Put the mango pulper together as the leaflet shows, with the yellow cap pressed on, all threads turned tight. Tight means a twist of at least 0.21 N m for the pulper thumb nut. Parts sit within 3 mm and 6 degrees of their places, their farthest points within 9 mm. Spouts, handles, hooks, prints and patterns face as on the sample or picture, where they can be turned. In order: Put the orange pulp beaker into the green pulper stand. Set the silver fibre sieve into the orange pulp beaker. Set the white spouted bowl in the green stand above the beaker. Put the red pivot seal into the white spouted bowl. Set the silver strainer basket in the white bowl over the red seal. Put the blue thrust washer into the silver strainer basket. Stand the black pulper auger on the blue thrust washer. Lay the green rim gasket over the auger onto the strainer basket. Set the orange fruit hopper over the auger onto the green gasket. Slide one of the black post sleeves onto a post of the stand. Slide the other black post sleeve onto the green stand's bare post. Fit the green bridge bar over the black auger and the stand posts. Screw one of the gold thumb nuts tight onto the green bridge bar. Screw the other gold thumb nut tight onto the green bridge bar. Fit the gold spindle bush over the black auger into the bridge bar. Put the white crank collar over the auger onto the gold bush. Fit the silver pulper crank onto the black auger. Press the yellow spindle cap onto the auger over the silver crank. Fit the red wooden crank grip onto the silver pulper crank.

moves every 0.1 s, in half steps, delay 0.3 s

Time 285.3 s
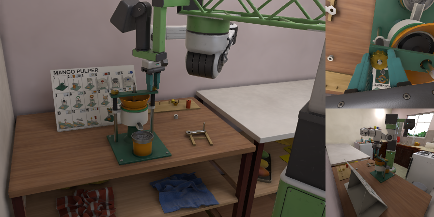C524 R494617567500600500419500442028e572558592

R500500500500624500500
R500500500500622500500
R500500500500622500500
R500500500500622500500
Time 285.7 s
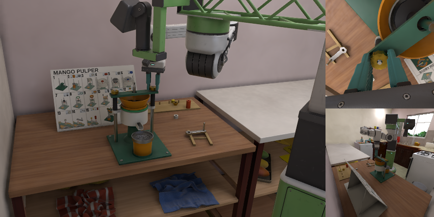C524 R494617567500600500404500526028e572553592

R500500500500624500500
R500500500500624500500e498484496
R500500500500622500500
R498500501500622500500
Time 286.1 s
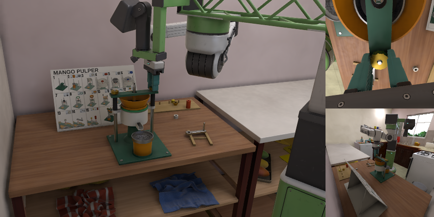C524 R494617567500600500459500591028e572549591

R498500501500624500500
R498500501500624500500
R498500501500622500500
R500500500500622500500
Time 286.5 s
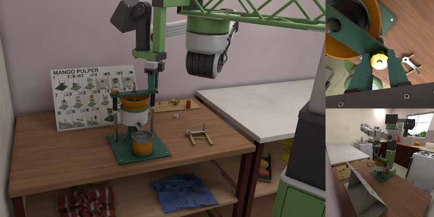C524 R494617567500600500544500590028e572544590

R501500502500624500500
R501500502500624500500
R501500502500622500500
R501500502500614500510
